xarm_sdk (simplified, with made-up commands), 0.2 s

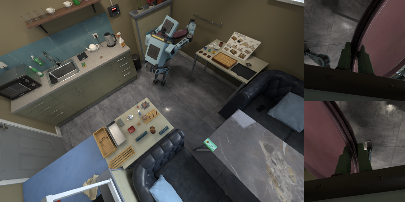R 622 -177 1021, -2 21 -98, -1 -98 -21, 15. L 616 148 907, -1 -78 -62, -1 -62 78, 15. Base. Camera -1251 -1251 2222, 30 41 -86, 69 -71 -10
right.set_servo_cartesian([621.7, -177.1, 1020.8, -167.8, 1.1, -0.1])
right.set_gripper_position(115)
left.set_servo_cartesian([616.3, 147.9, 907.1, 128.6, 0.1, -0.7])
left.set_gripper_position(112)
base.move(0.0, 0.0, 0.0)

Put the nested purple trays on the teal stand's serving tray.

right.set_servo_cartesian([618.8, -176.5, 1024.7, -167.4, 0.8, 0.1])
right.set_gripper_position(0)
left.set_servo_cartesian([614.1, 148.2, 910.6, 128.2, 0.2, -0.4])
left.set_gripper_position(0)
base.move(40.8, 14.1, 4.0)
